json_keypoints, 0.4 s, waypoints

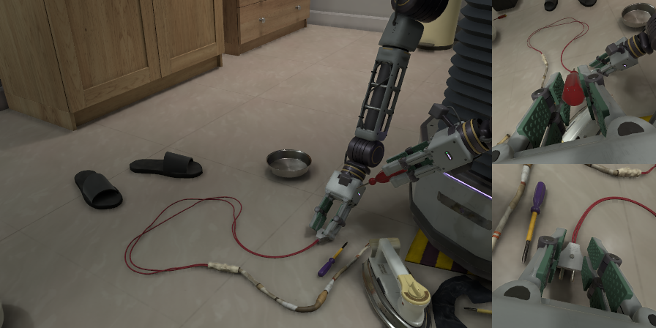R 463 -250 33, 70 20 -69, 28 -96 0, 33. L 437 -64 289, 38 -66 -64, -86 -50 0, 23. Camera 1084 489 756, -41 -77 -49, -88 48 -2
{"right": {"points": [379.0, -274.7, 115.7, 455.2, -224.9, 33.1, 470.0, -276.1, 33.0]}, "left": {"points": [391.1, 14.9, 366.6, 418.8, -75.2, 289.3, 455.8, -53.7, 289.3]}}

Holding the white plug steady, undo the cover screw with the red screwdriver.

{"right": {"points": [380.1, -274.4, 115.7, 454.5, -218.1, 33.2, 472.9, -282.0, 33.0]}, "left": {"points": [391.0, 14.9, 366.7, 428.6, -69.4, 289.4, 445.8, -59.4, 289.4]}}
